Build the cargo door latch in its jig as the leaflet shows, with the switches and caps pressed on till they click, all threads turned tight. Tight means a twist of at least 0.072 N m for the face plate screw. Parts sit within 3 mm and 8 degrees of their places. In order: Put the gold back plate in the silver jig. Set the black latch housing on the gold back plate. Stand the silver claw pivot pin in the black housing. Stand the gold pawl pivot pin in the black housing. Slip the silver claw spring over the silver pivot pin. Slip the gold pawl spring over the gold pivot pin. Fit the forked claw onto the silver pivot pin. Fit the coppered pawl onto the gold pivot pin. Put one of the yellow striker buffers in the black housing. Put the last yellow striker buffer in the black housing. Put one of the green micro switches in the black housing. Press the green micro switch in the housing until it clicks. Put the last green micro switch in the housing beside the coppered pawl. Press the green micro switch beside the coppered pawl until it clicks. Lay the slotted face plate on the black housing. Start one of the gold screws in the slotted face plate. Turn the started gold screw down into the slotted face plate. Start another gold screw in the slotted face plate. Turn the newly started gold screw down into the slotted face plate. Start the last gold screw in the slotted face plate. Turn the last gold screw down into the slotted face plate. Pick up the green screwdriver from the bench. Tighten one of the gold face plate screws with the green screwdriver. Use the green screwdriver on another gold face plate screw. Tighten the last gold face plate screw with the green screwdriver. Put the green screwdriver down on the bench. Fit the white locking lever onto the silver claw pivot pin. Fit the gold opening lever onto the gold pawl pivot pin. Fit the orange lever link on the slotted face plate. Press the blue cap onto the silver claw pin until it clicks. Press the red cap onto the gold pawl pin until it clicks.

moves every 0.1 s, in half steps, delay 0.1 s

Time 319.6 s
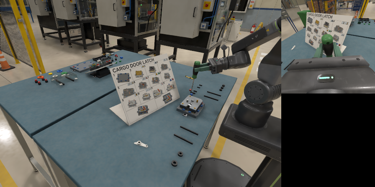C531 R576581456405528514515500599032e655483406

hold
hold
hold
R498502502
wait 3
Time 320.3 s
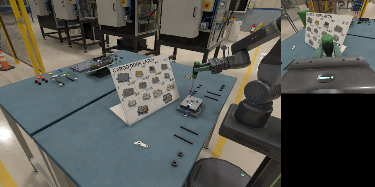C531 R575581456405528514515500599032e654483406

R500506496502476500500
R503512492500452500500
R502510498498442500500
R500504496500442500500
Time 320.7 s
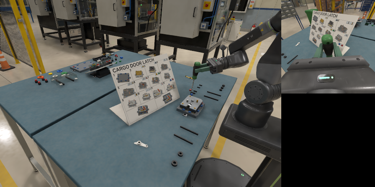C531 R576583455404528492492500600032e647483422

R501502494500442500500
R503500494500444500500
R503500494500444500500
R503500494500444500500
